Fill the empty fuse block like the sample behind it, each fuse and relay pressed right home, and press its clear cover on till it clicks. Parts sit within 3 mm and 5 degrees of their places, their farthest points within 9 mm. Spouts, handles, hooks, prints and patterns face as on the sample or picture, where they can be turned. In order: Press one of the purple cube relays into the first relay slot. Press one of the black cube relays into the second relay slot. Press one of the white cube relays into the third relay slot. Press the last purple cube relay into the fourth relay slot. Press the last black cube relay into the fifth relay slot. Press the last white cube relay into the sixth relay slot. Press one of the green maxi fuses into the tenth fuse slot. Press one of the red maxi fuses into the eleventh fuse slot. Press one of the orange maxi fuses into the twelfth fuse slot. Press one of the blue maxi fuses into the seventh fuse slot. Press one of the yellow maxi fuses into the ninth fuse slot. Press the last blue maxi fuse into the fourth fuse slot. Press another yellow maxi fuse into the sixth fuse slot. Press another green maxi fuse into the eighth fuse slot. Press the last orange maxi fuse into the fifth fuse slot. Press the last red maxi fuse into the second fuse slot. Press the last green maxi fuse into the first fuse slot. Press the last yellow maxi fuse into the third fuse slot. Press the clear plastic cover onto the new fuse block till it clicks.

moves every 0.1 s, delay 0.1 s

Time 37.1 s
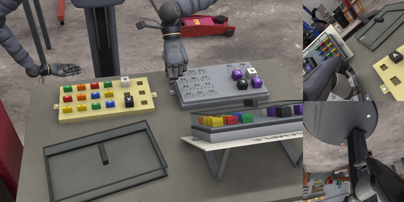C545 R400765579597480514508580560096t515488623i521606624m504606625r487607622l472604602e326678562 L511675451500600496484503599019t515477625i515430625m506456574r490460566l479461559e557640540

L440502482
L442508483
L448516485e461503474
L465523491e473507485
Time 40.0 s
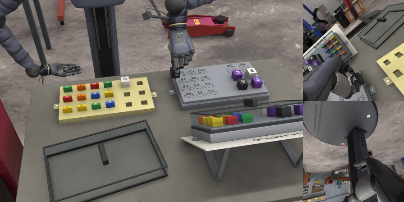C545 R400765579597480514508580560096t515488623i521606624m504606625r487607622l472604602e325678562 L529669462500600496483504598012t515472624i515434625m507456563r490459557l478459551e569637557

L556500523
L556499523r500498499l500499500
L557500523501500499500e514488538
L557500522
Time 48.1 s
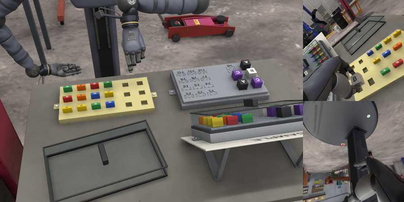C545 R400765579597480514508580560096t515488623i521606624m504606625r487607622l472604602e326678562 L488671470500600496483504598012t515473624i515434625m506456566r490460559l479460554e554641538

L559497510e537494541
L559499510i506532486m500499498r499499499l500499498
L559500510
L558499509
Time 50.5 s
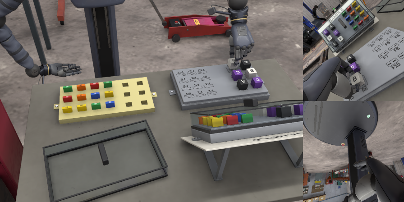C545 R400765579597480514508580560096t515488623i521606624m504606625r487607622l472604602e326678562 L582681486500600497486503599013t515473624i515434625m506455563r490457556l478458551e580633592

L500509500
L500511500
L500516500
L500518500
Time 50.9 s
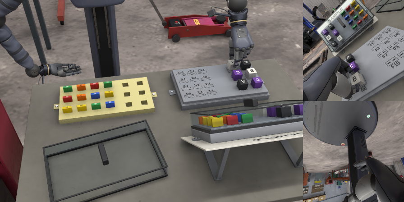C545 R400765580597480514508580560096t515488623i521606624m504606625r487607622l472604602e326678562 L582683486500600496485504599013t515473624i515434625m506455563r490457556l478458551e580633592

L500523500
L500526500
L500524501
L501522500503501501500
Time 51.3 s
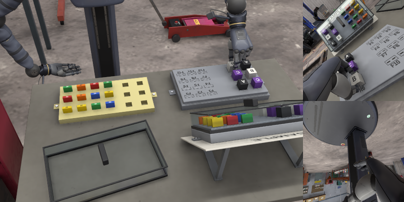C545 R399765580597480514508580560096t515488623i521606624m504606625r487607622l472604602e326678562 L582685486501600495485505599012t514472624i515434625m506455563r490457556l478458551e580634592

L501515500
L501506500
L501501500
L500498500
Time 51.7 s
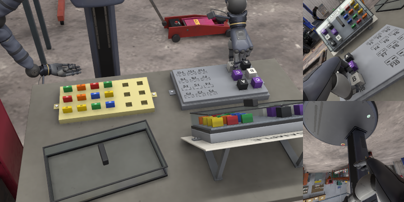C545 R400765579597480514508580560096t515488623i521606624m504606625r487607622l472604602e326678562 L582684486500600497486503599013t515473624i515435625m506455563r490457556l478458551e580634591

hold
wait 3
Lt502483495i503517495
L500498500t500499500i500500501
L500491501t500501500i500499500
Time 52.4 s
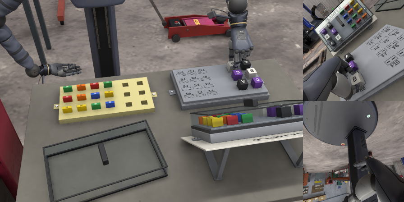C545 R400765579597480514508580560096t515488623i521606624m504606625r487607622l472604602e326678562 L582684486500600498486502599014t515474624i515434625m506455563r490457556l478458551e580634591

L499482503500499500500t500502500i500498500
L496474515500496500500t500503499i500498499
L492472529501492500500t500504500m500501502r500501502l500501501
L489479545501485500500t500502500m500501506r500501504l500502504
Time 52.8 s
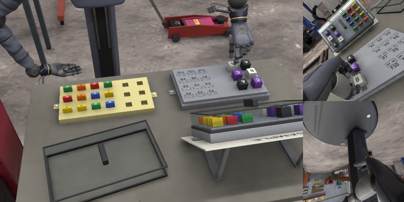C545 R400765579597480514508580560096t515488623i521606624m504606625r487607622l472604602e326678562 L581676490500600498482502598018t515476624i515431625m506456563r490457556l478458551e580629598

L486489557501480500500m500501508l501503504
L484495563502477500500t500499500r500501506l501501505
L484496562502478501500m500500502e488476549
L485497558501484501500m500500502r500501505l500500503e484480549
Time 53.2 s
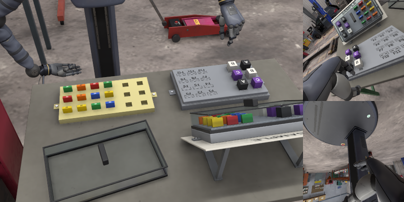C545 R400765579597480514508580560096t515488623i521606624m504606625r487607622l472604602e326678562 L575671515501600499454501589019t515477624i515430625m506457570r490459562l479461556e577618619

L487497551501491501500m500500502r500500502e481479545
L490498539m500500502r500500502l500500502e482481534
L493500525m500500502e487489523
L497500511m500499502l501500501
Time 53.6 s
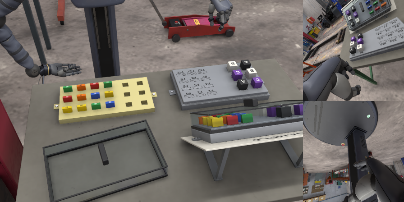C545 R400765579597480514508580560096t515488623i521606624m504606625r487607622l472604602e326678562 L569669534500600499444501583018t515477624i515430625m506457572r490460566l478461559e569611635

L500500503
hold
hold
hold
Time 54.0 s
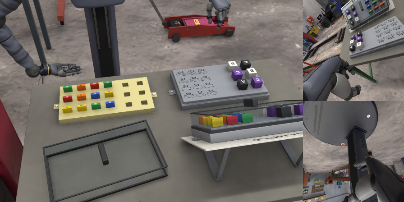C545 R400765579597480514508580560096t515488623i521606624m504606625r487607622l472604602e326678562 L569669536500600500444500583019t515477624i515430625m506457574r490460566l479461559e569610636

R500495500e500495497 L500495500e500495499
R500488500e500487497 L500488500e500487499
R500480500e499480498 L500480500e500481500
R500475501e497475499 L500475500e500479500
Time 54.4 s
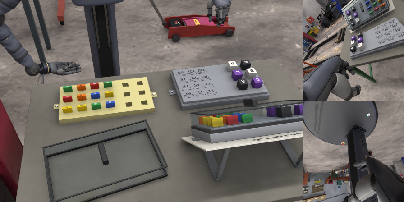C545 R400760579597480514508580560096t515488623i521606624m504606625r487607622l472604602e325673561 L569664536500600500444500583019t515477624i515430625m506457574r490460566l479461559e569606636

R499475500e497475500 L500474500e500479500
R500478500e499478500 L500477500e500479500
R500480500e500479500 L500480500e500480500
R500480500e501480500 L500481500e500480500
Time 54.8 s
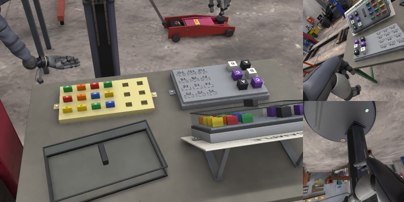C545 R400750579597480514507580560096t515488623i521606624m504606625r487607622l472604602e324663561 L569654536500600500444500583019t515477624i515430625m506457574r490460566l479461559e569597636

R500483500e503482501 L500483500e501479499
R500490500e504488501 L499490500e501483499
hold
L500500500
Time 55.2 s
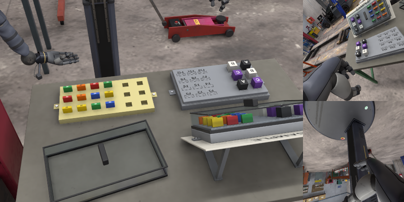C545 R400745579597480514507580560096t515488623i521606624m504606625r487607622l472604602e326658561 L569650536500600500444500583019t515477624i515430625m506457574r490460566l479461559e569590635

hold
hold
hold
B500500498
B500500491
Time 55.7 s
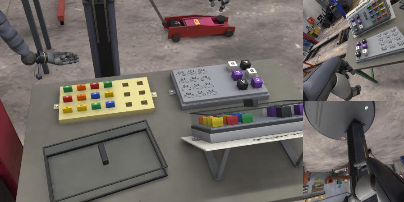C545 R400745579597480514508580560096t515488623i521606624m504606625r487607622l472604602e326658561 L569650536500600500444500583019t515477624i515430625m506457574r490460566l479461559e569590635

B500500481
B500500471
L499500499 B500500462
B500500454
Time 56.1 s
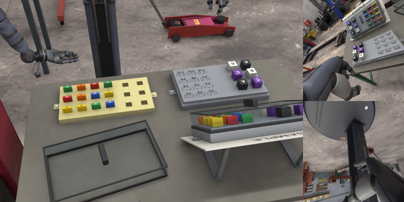C545 R398745583598480507512580559096t515488623i521606624m504606625r487607622l472604602e323658570 L563650526500600500451500587019t515477624i515430625m506457574r490460566l479461559e571590625

L499500499 B500500446
B500500439
B500500433
R500500501 B500500428
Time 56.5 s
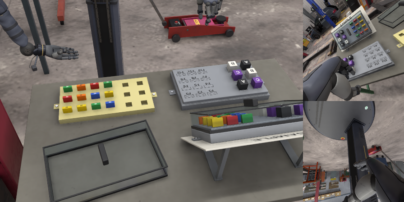C545 R395745590597480489523580556096t515488623i521606624m504606625r487607622l472604602e319658592 L547650505500600500467500594019t515477624i515430625m506457574r490460566l479461559e573590601

L499499499 B500500424
B500500420
R500500500500501500500 L500500500 B500500418
B500500418
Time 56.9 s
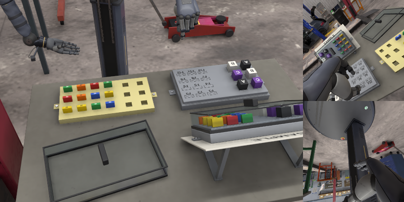C545 R394745601592480466535580549096t515488623i521606624m504606625r487607622l472604602e320658620 L521650482500600500490500600019t515477624i515430625m506457574r490460566l479461559e569591569

B500500419
B500500420
B500500423
B500500427
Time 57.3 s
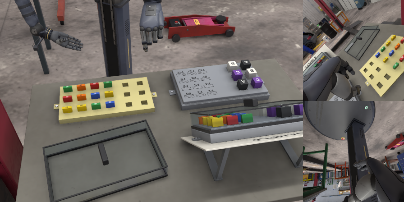C545 R395745612581480445546580539096t515488623i521606624m504606625r487607622l472604602e328658648 L490650466500600500514500599019t515477624i515430625m506457574r490460566l479461559e557591539

B500500432
B500500438
B500500446
B500500454
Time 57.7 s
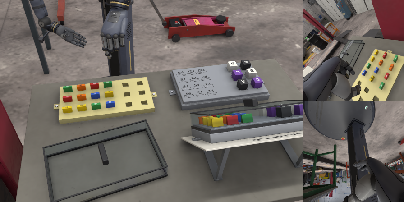C545 R397745620569480431553580530096t515488623i521606624m504606625r487607622l472604602e338658668 L464650458500600500532500595019t515477624i515430625m506457574r490460566l479461559e543591518

L501500500 B500500462
B500500470
B500500480
R500500499500499500500 L501500500 B500500490
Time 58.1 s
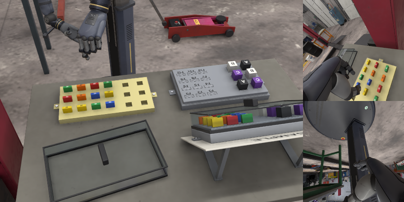C545 R399745624562480424555580525096t515488623i521606624m504606625r487607622l472604602e345658678 L450650457500600500541500591019t515477624i515430625m506457574r490460566l479461559e535590509

L502500500 B503500498
B513500501
B525500501
B537500501
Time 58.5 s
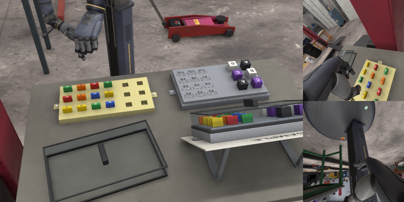C545 R396745621563480425555580525096t515488623i521606624m504606625r487607622l472604602e341658674 L447649454499600500541500591019t515477624i515430625m506457574r490460566l479461559e531590506

R497500498 B548500501
B556500501
B561500500
B564500500
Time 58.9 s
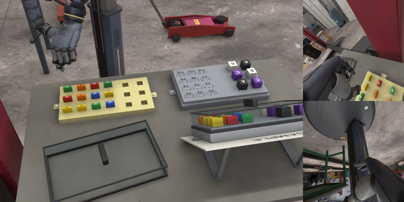C545 R378745605563480425555580525096t515488623i521606624m504606625r487607622l472604602e324658658 L430650438500600500541500591019t515477624i515430625m506457574r490460566l479461559e515590490

B565500500
B562500501
B557500501
B550500501
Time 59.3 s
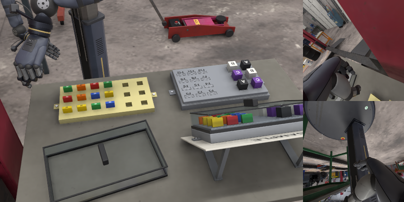C545 R358745586563480425555579525096t515488623i521606624m504606625r487607622l472604602e304658640 L410650419500600500541500591019t515477624i515430625m506457574r490460566l479461559e495590472

B541500500
B530500500
B517500500
B506500501
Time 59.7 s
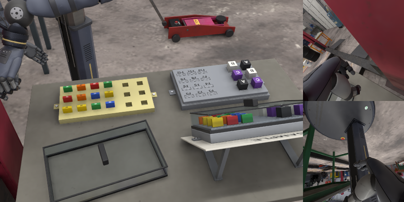C545 R348745577563480425555579525096t515488623i521606624m504606625r487607622l472604602e294658631 L400650410500600501541499591019t515477624i515430625m506457574r490460566l479461559e485590463

L503498503 B500500506
B499500515
B500500526
L499501499500499500500 B500500534
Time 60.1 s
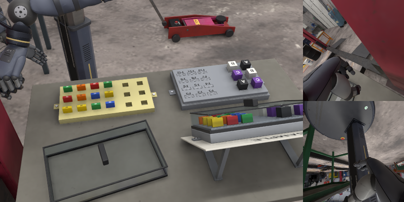C545 R348745576566480428554580527096t515488623i521606624m504606625r487607622l472604602e291658627 L406649411500600500537500593019t515477624i515430625m506457574r490460566l479461559e489590467

L500501499 B500500542
B500500550
L502499501 B500500557
R500500500 B500500563
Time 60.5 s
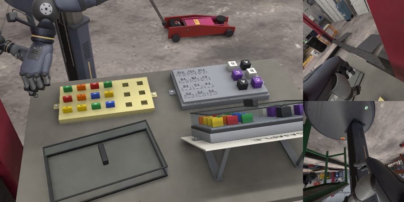C545 R345745569576480438549580535096t515488623i521606624m504606625r487607622l472604602e282658612 L427650415500600500523500597019t515477624i515430625m506457574r490460566l479461559e501590482

B500500568
R500500499 L500500500 B500500573
B500500577
L501500501 B500500580
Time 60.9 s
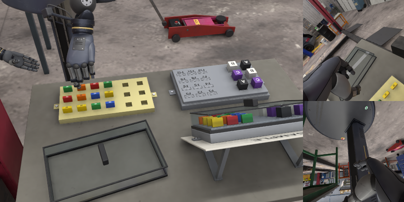C545 R343745559587480456541580545096t515488623i521606624m504606625r487607622l472604602e272658588 L456650426500600500501500600019t515477624i515430625m506457574r490460566l479461559e514590508

B500500582
B500500583
B500500583
B500500581
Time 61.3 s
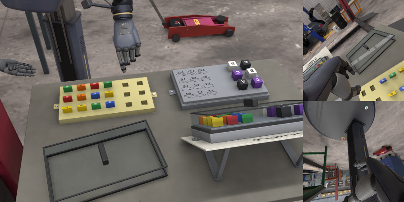C545 R344745548596480478529580553096t515488623i521606624m504606625r487607622l472604602e268658558 L486650447500600500477500597019t515477624i515430625m506457574r490460566l479461559e522590541

B500500579
B500500576
B500500571
B500500566
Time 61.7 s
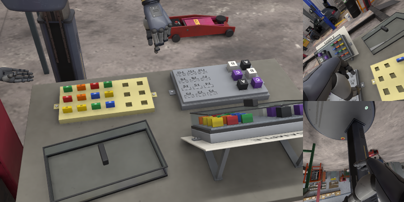C545 R347745538598480501516580558096t515488623i521606624m504606625r487607622l472604602e271658531 L508650472500600500455500589019t515477624i515430625m506457574r490460566l479461559e521590571

B500500560
B500500553
B500500545
B500500538
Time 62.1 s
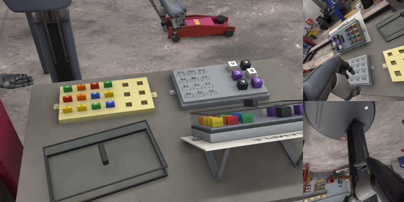C545 R350745532597480517506580560096t515488623i521606624m504606625r487607622l472604602e276658512 L520650493500600500441500581019t515477624i515430625m506457574r490460566l479461559e517590593

L499500499 B500500529
B500500520
B500500511
R499500500 L500499499
